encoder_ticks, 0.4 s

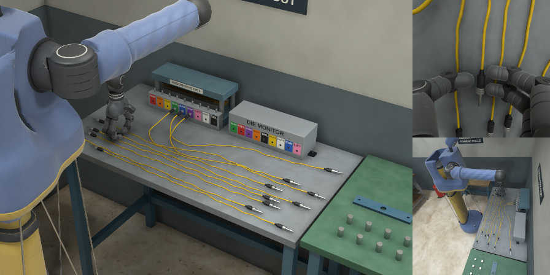R joints 92 14 -125 105 -57 -6 8, 633 3 5, -1 -1 -100, -99 16 1, 18, tips 0 -22 159, 15 19 160, -15 18 160. Torso joints 845. Base. Camera -1208 -1220 1414, 76 35 -55, 41 -91 0
3094,2211,624,3244,1405,1977,2135,18,0,-22,159,15,19,160,-15,18,160,845,0,0,2048

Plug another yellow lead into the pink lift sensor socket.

3091,2211,623,3243,1406,1975,2133,6,0,-16,159,15,11,160,-15,11,160,845,0,0,2048
